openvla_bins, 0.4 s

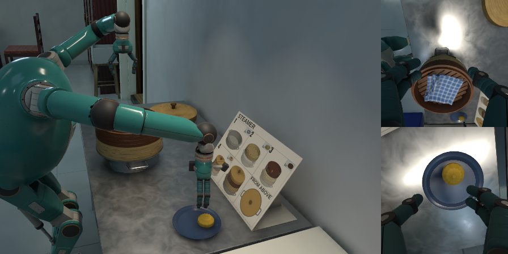R 36 233 1071, -5 91 42, 7 42 -90, 72, tips 0 -45 145, 12 44 147, -12 44 147. L -320 -266 1497, -6 91 42, 96 -7 28, 79, tips 0 48 146, 12 -47 146, -12 -47 147. Base. Camera 764, 6 -91 -42

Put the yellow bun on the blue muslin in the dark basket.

128 128 128 128 128 128 148 128 128 128 128 128 128 128 128 128 128 128 128 128 128 128 159 128 128 128 128 128 128 128 128 128 139 102 128
